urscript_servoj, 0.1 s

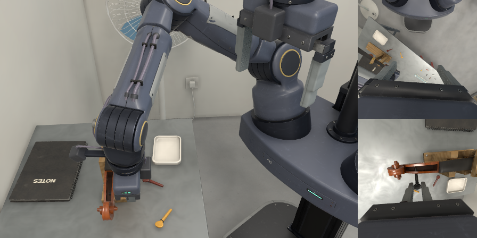R joints 8 52 34 76 -54 83 -107, 541 -171 110, -9 -19 -98, -56 -80 21, 20. L joints -48 23 -5 67 -13 104 42, 377 14 420, 0 0 -100, 0 100 0, 110. Torso joints 511. Camera 743 254 687, -48 -61 -63, -78 62 -1
servoj([0.1438, 0.9069, 0.5956, 1.3296, -0.9469, 1.4527, -1.8589]) # right
rq_move(209) # right
servoj([-0.8408, 0.4021, -0.0890, 1.1623, -0.2251, 1.8168, 0.7267]) # left
rq_move(0) # left
set_torso([0.511])

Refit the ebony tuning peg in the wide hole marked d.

servoj([0.1480, 0.9094, 0.5953, 1.3172, -0.9474, 1.4517, -1.8713]) # right
rq_move(255) # right
